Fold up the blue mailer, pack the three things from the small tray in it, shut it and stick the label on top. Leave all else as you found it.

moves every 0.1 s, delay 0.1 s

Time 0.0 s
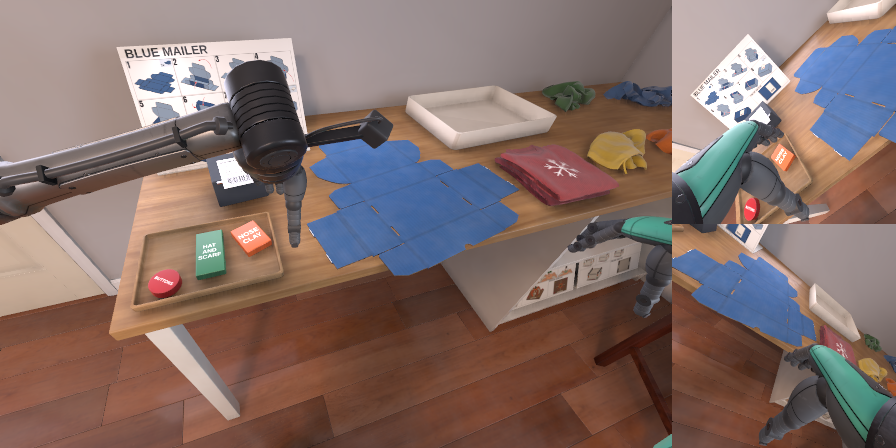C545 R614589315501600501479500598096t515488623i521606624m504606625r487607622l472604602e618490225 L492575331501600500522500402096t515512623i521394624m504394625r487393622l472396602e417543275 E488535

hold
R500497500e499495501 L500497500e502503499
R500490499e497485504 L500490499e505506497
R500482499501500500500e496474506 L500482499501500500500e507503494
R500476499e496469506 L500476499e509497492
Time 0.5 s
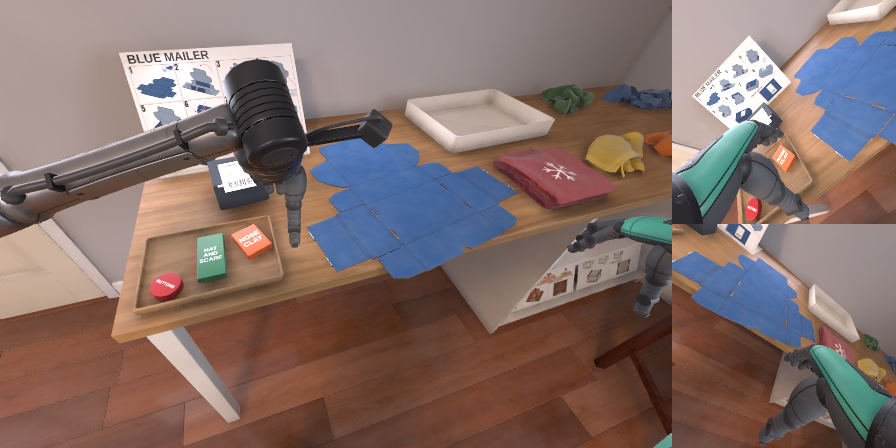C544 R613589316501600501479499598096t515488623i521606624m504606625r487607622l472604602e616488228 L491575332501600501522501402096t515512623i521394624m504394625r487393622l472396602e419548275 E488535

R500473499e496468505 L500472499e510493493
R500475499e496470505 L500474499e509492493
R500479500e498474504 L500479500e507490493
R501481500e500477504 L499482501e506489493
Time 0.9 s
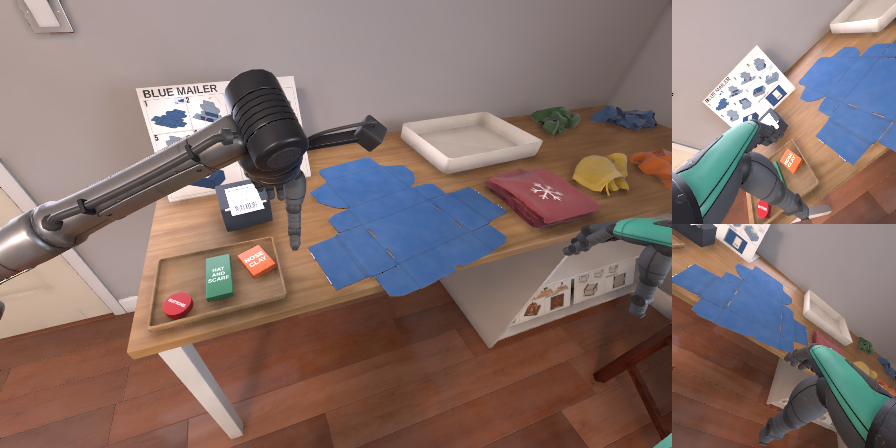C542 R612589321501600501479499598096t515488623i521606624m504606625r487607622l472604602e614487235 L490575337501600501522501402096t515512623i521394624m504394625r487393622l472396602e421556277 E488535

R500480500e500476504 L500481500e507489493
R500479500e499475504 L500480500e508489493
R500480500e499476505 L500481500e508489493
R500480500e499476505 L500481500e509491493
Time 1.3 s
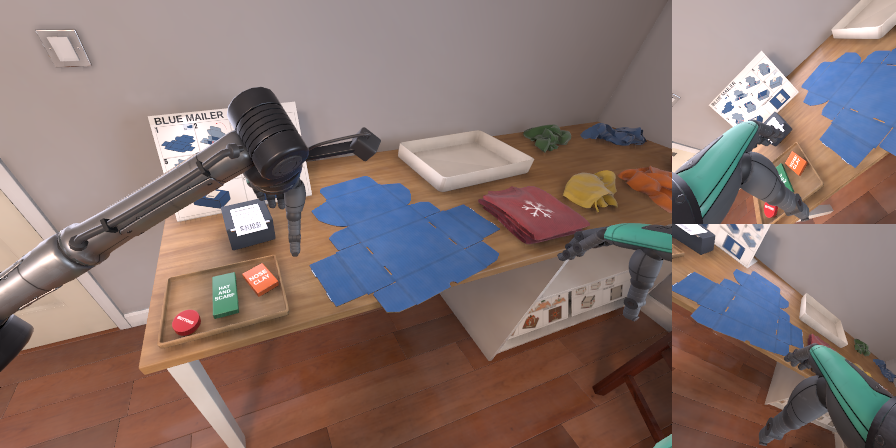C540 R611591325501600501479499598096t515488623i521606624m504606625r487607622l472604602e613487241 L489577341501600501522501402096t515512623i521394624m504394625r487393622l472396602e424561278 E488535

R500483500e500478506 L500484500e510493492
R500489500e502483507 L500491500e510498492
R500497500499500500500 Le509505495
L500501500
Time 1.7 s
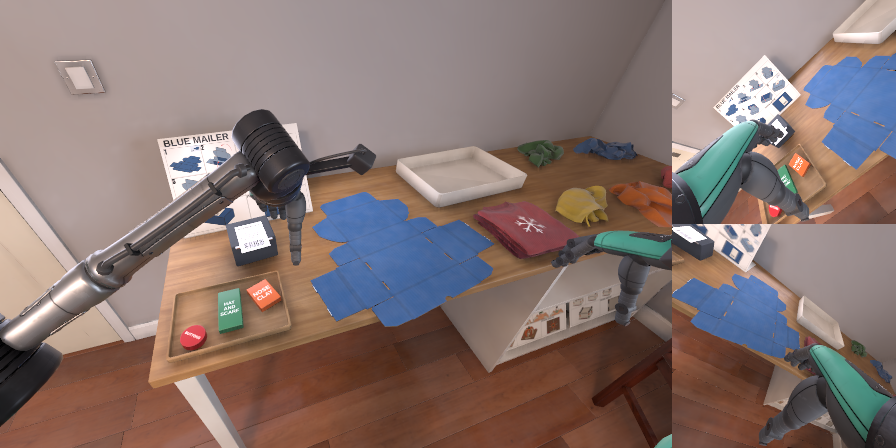C538 R611594328501600501479500598096t515488623i521606624m504606625r487607622l472604602e612487246 L489581344501600501522501402096t515512623i521394624m504394625r487393622l472396602e427569278 E488535

L499501501
L499498501500500500500
hold
B500499500
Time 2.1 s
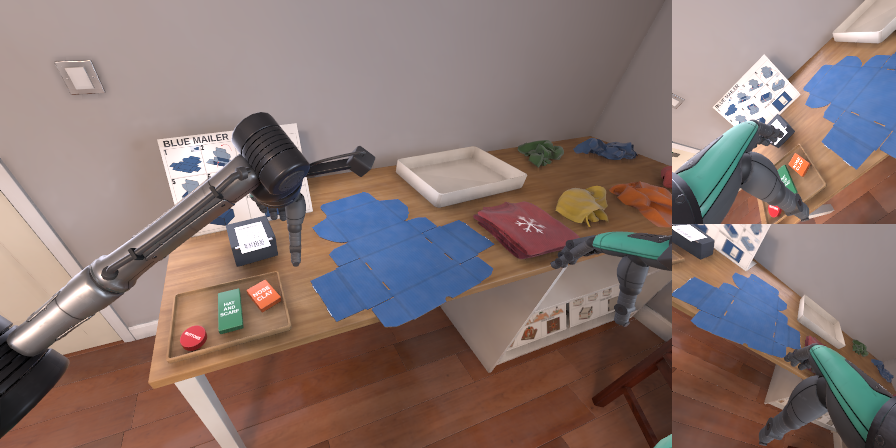C538 R611594327501600500479500598096t515488623i521606624m504606625r487607622l472604602e612487246 L489581343501600500522500402096t515512623i521394624m504394625r487393622l472396602e427569277 E488535

B501495501
B503488502
L502499501 B506479503
B508471504
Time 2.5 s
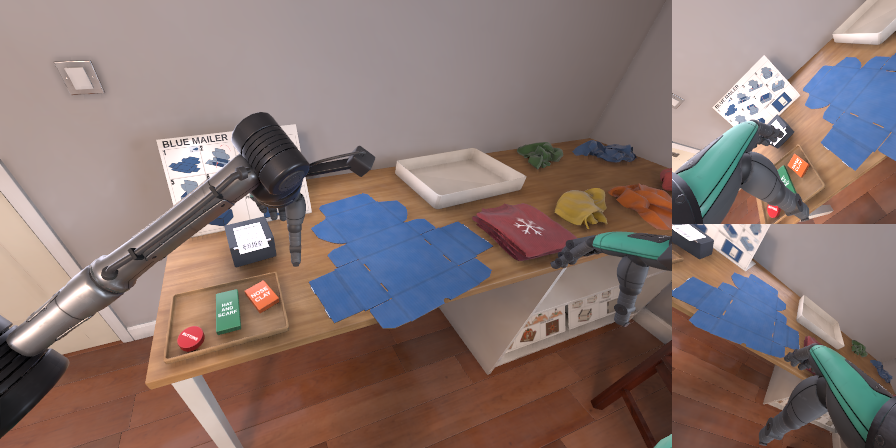C538 R611593328501600501479500598096t515488623i521606624m504606625r487607622l472604602e613487247 L489580344501600501522501403096t515512623i521394624m504394625r487393622l472396602e429569278 E488535

B509464505
B511458506
B512452507
B514447508
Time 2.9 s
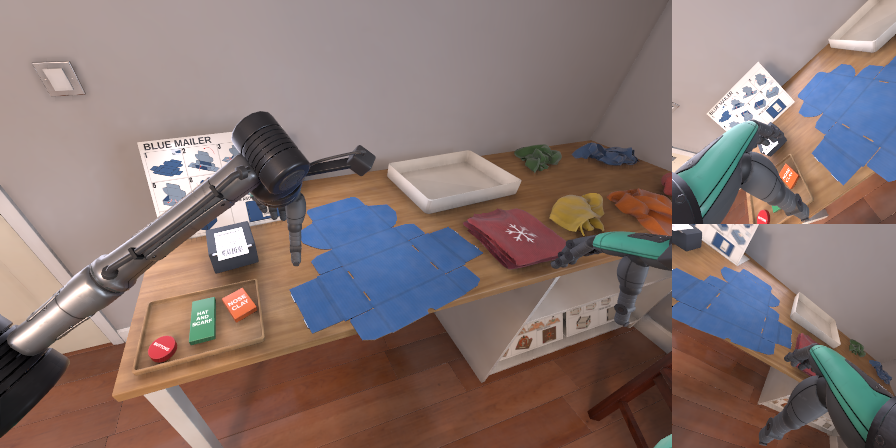C538 R611593328501600500479500598096t515488623i521606624m504606625r487607622l472604602e612487246 L489580343501600501522500402096t515512623i521394624m504394625r487393622l472396602e428569278 E488535

B515444508
B516441509
B516438509
R500500500 B516437509
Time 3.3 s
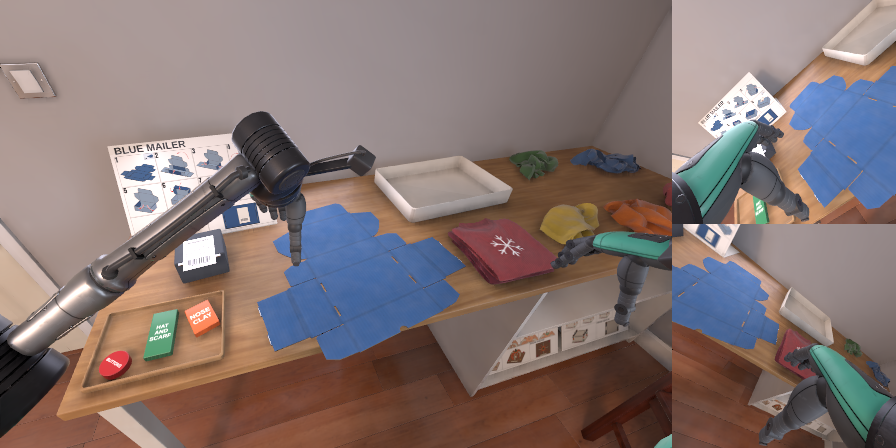C538 R611594327501600500479500598096t515488623i521606624m504606625r487607622l472604602e612487246 L489580343501600501522500402096t515512623i521394624m504394625r487393622l472396602e428569277 E488535

B516438509
B516439509
B515441509
B514445508
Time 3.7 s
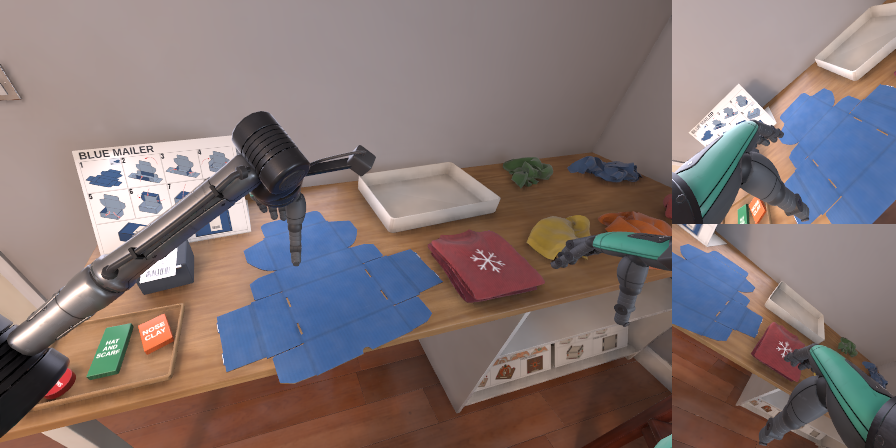C538 R611594327501600500479500598096t515488623i521606624m504606625r487607622l472604602e612487246 L489580343501600501522500402096t515512623i521394624m504394625r487393622l472396602e427569277 E488535

B514449508
L498499499500500500500 B512454507
B510460506
B508467505
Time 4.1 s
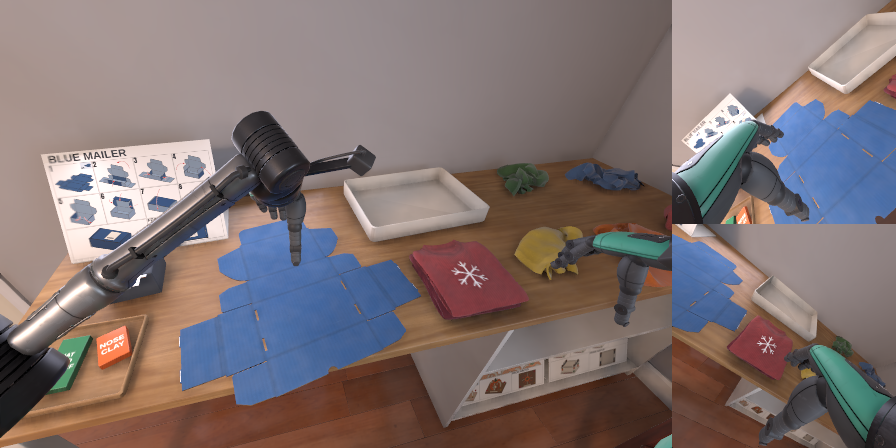C538 R610594327501600500479500598096t515488623i521606624m504606625r487607622l472604602e611487245 L488581343500600500522500402096t515512623i521394624m504394625r487393622l472396602e427569277 E488535

L498499498 B507473504
B505481502
B503489501
hold
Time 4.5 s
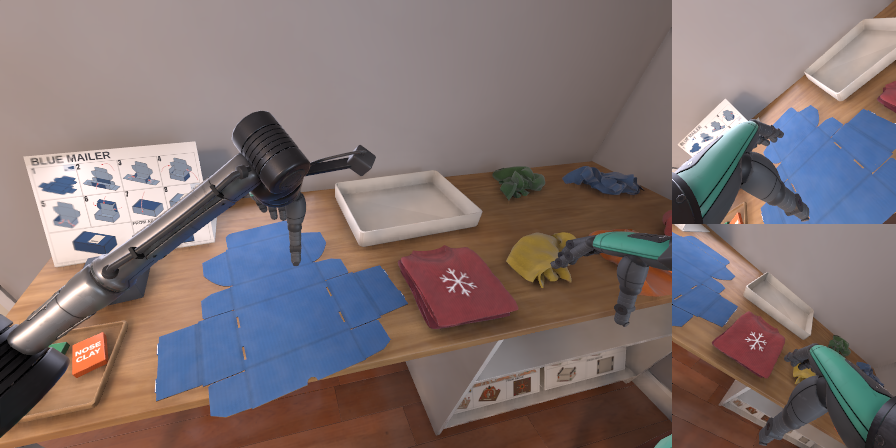C538 R610594327501600500479500598096t515488623i521606624m504606625r487607622l472604602e611487245 L488580343500600500522500402096t515512623i521394624m504394625r487393622l472396602e426569277 E488535

hold
hold
hold
hold
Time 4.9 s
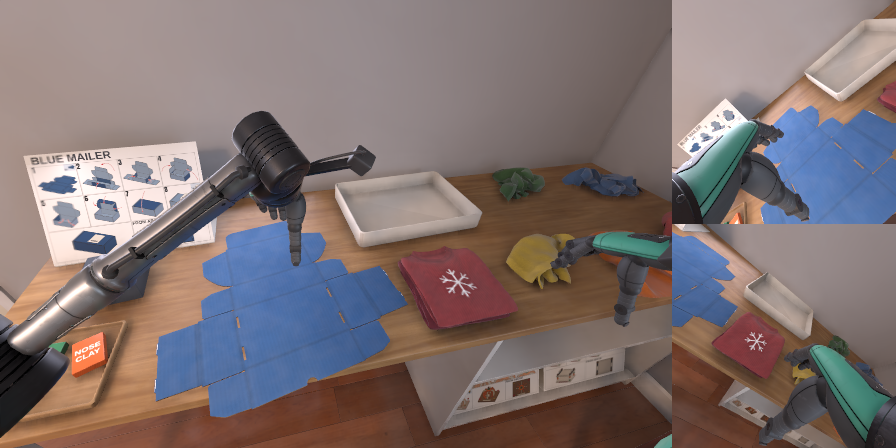C538 R611593328501600500479500598096t515488623i521606624m504606625r487607622l472604602e613487246 L489580343501600501522500402096t515512623i521394624m504394625r487393622l472396602e428569278 E488535

hold
E511513
E530534
E547553
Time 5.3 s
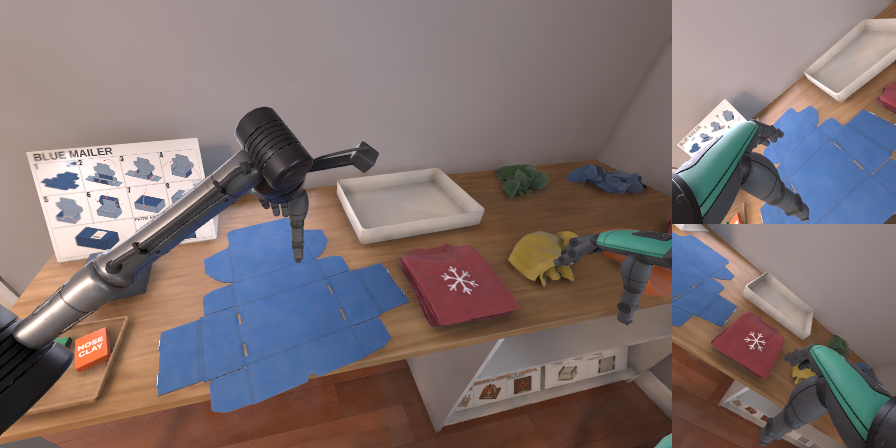C541 R615593323501600500483500598096t515488623i521606624m504606625r487607622l472604602e613486242 L493579344501600500518500402096t515512623i521394624m504394625r487393622l472396602e429568281 E490538

E548554
E533538
hold
hold
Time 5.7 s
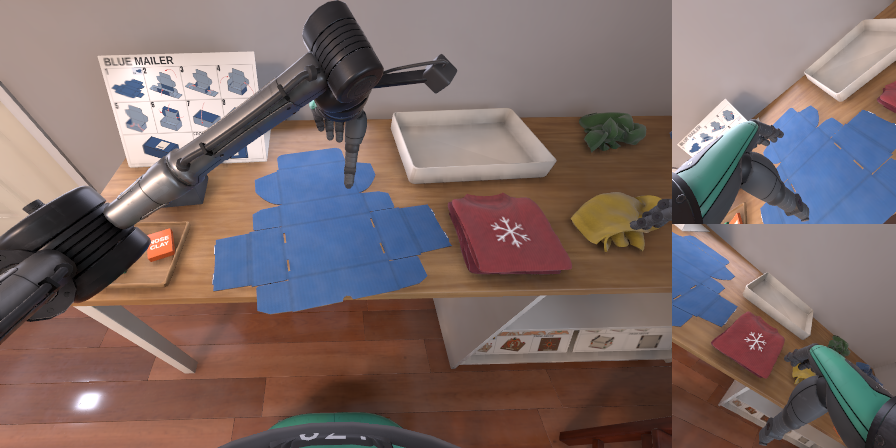C552 R629589306501600500499500600096t515488623i521606624m504606625r487607622l472604602e614482226 L513575347501600500502500400096t515512623i521394624m504394625r487393622l472396602e439564295 E500548

hold
hold
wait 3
Lr500504501
Li501500500m501500500r500524499l501512505
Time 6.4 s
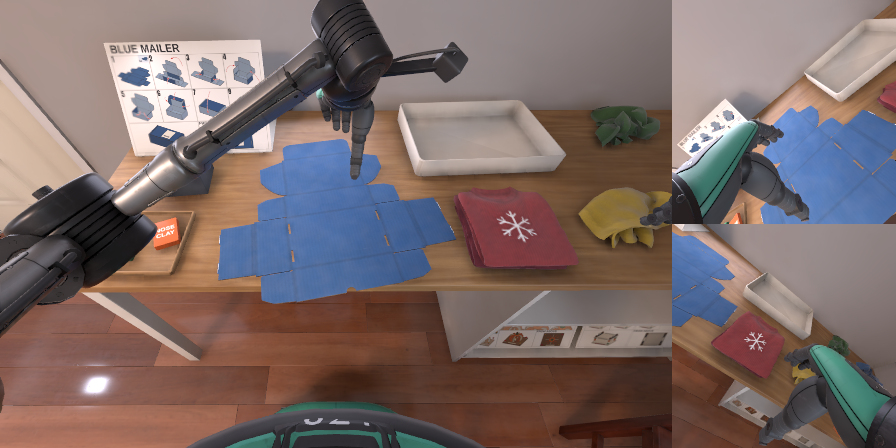C552 R629588306501600500500500600096t515488623i521606624m504606625r487607622l472604602e614482226 L513575347501600500501500400096t515512623i521394624m504394625r488394622l472396602e440564295 E500549

Li502500500m502500500r501558481l504543504
Lr502561455l507563481
Li502500500r503540449l506551455
Ll503524457
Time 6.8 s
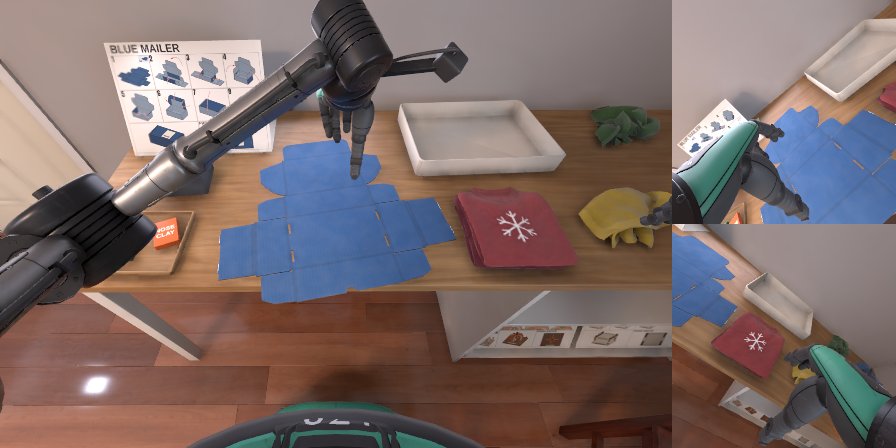C552 R629588306501600500500500600096t515488623i521606624m504606625r487607622l472604602e614482226 L513575347501600500501500400096t515512623i523394624m506394625r489459583l478458587e440564295 E500549

hold
Ll500500494
Lr500500496l500500496
Rr500497501
Ri501500500m501500500r500476499l501488505 Lr500500498l501500498
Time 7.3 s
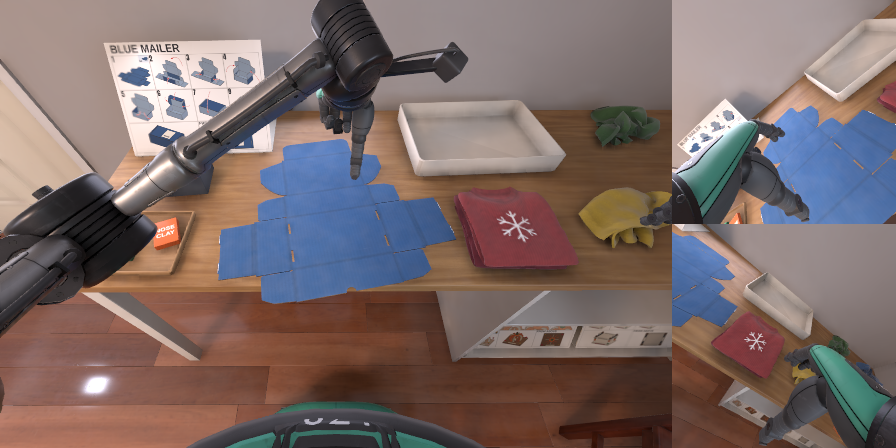C552 R629588306501600500500500600096t515488623i521606624m504606625r487607622l472604602e614482226 L513575347501600500501500400096t515512623i524395624m506394625r490460568l478462561e440564295 E500549

Ri502500500m502500500r501442481l505457504 Lr500500499l501500499
Rr502439455l507437481
Ri502500500r503460449l506449455
Rl502476457
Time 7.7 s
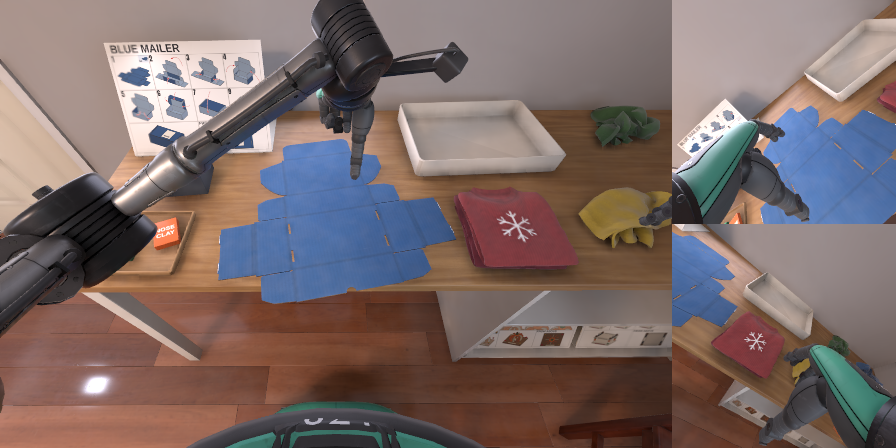C552 R629588306501600500500500600096t515488623i523605624m506606625r489544593l477550598e614482226 L513575347501600500501500400096t515512623i524395624m506394625r490460566l479461560e440564295 E500549

Rr501499487
Rl501500494
Rr500500496l501500496
R500500501
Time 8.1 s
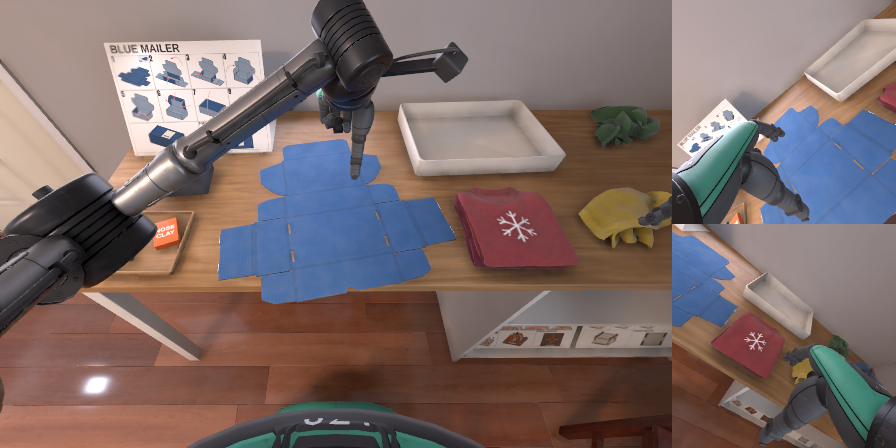C552 R629588306501600500500500600096t515488623i524605624m506606625r490540570l479538563e614482226 L513575347501600500501500400096t515512623i524395624m506394625r490460566l479461560e440564295 E500549

R499501504501499500500r500500498l500500498
R498502507503498500500r500500499l500500499
R498503511504498501500
R497504514505498501500
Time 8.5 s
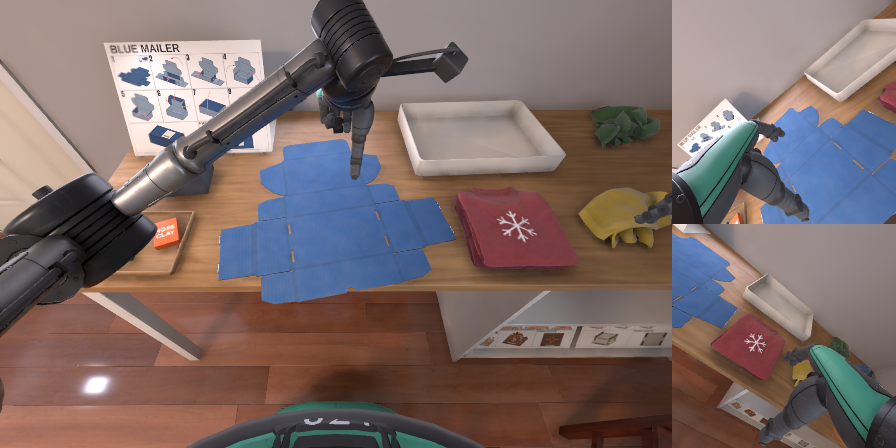C552 R629589308501600503498497600096t515488623i524605624m506606625r490540567l479539560e616485225 L513575347501600500501500400096t515512623i524395624m506394625r490460566l479461560e440564295 E500549

R496505517506497501500
R494506521507496501500
R493506524508496501500
R492506527509496500500
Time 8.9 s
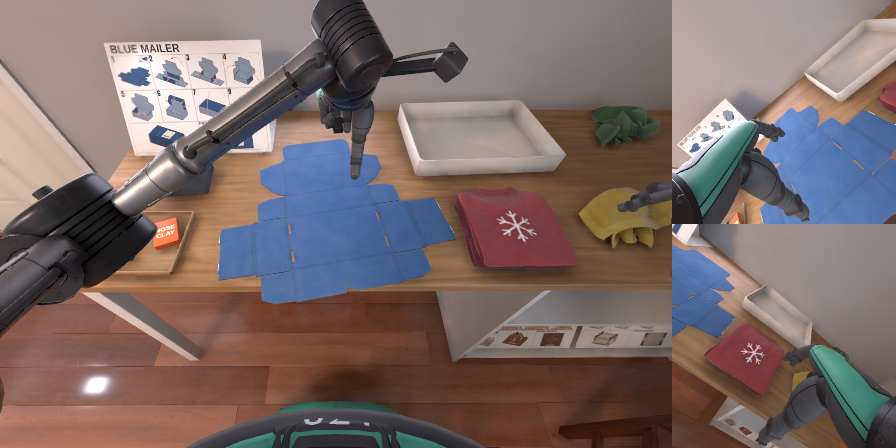C552 R627592317499599512493488599096t515488623i524605624m506606625r490540566l479539560e623494225 L513575347501600500501500400096t515512623i524395624m506394625r490460566l479461560e440564295 E500549

R490507530510496500500
R488507532510496501500
R487507534511497501500
R484507537511497501500
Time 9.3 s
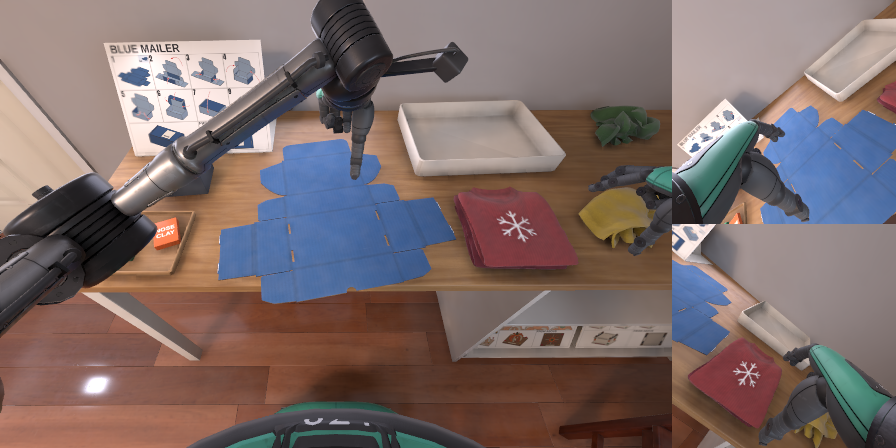C552 R622595330497597525487475596096t515488623i524605624m506606625r490540566l479539560e630509228 L513575347501600500501500400096t515512623i524395624m506394625r490460566l479461560e440564295 E500549

R481506539511497501500
R479506539511498501500e509548514
R476505540511498502500e506552515 Le500500500
R473504542510498502500
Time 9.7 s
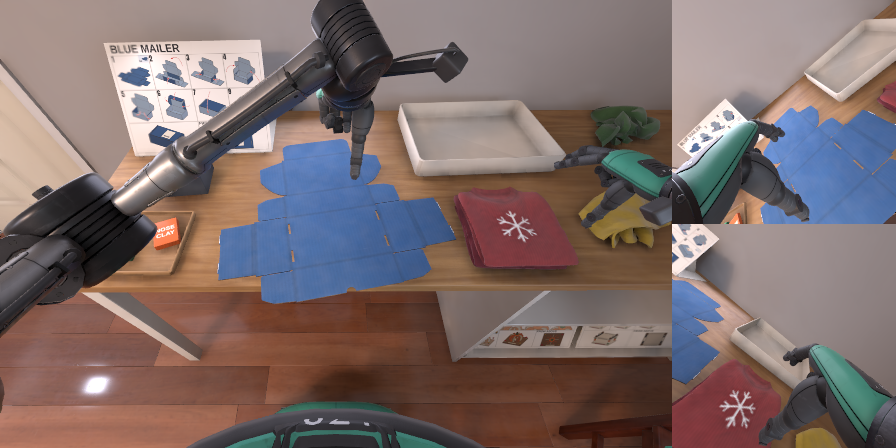C552 R614597347493591540484459590096t515488623i524605624m506606625r490540566l479539560e634528234 L513575347501600500501500400096t515512623i524395624m506394625r490460566l479461560e440564295 E500549

R472503543509499501500
R470501544508501501500
R467500544507501502500e486551528
R464501541505501502500e480551529
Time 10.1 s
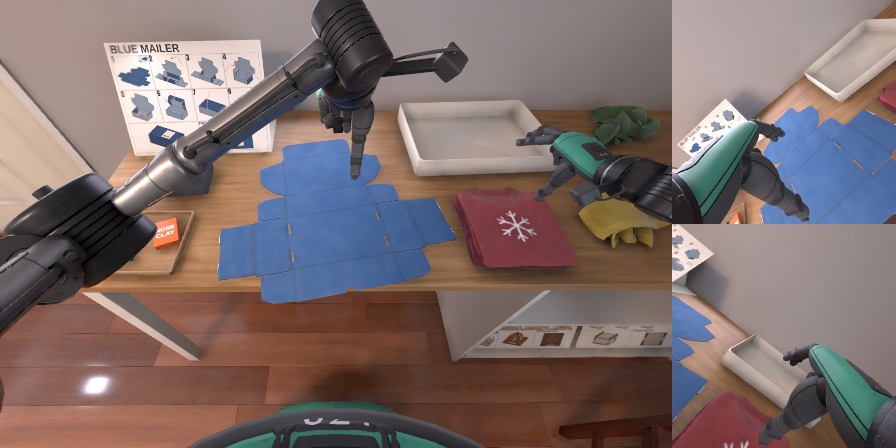C552 R602599365491585551484448584096t515488623i524605624m506606625r490540566l479539560e631550245 L513575347501600500501500400096t515512623i524395624m506394625r490460566l479461560e440564295 E500549

R460500538504500502500e476546530
R456499535503499502500e471541531
R451499532501498502500e467538531
R446498529500496503500e463534531
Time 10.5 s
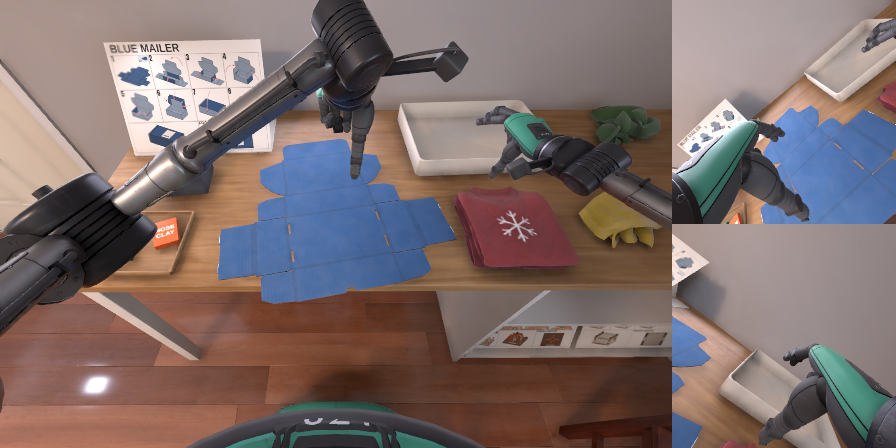C552 R584599382487583555485444581096t515488623i524605624m506606625r490540566l479539560e619568258 L513575347501600500501500400096t515512623i524395624m506394625r490460566l479461560e440564295 E500549

R443499525498495503500e461529530
R445499521496496501500e459523530
R457506515490497498500e461516528
R479514506483500494500e470507523
